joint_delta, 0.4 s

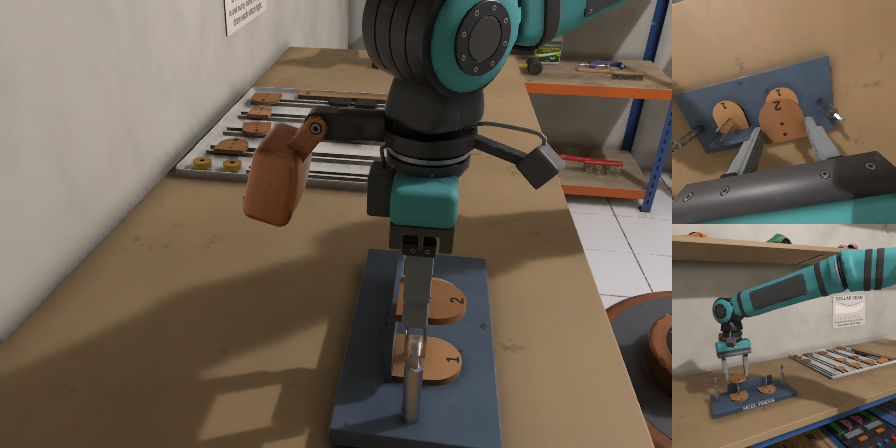R joints -43 14 88 0 78 42, 599 507 901, 0 -1 -100, -2 100 -1, 56. Camera 589 958 1213, 16 -86 -48, -98 -19 1

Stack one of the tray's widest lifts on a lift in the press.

R500500507501489498492
